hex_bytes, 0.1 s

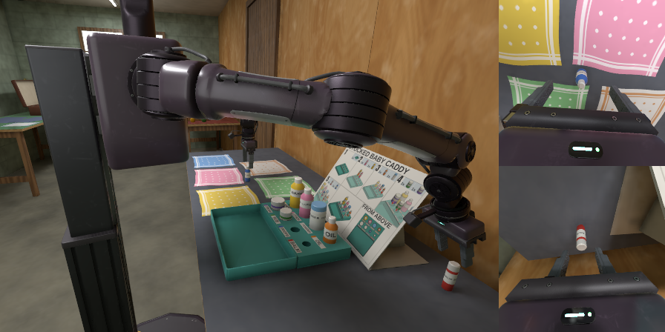R 498 383 505, 38 92 7, -18 0 98, 50. L -3 391 1219, 0 100 0, -26 0 97, 110. Base. Camera 493, 0 32 95, 100 -1 0

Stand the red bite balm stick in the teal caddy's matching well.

80C7FD84B80080080092C800800800800800800000800800800
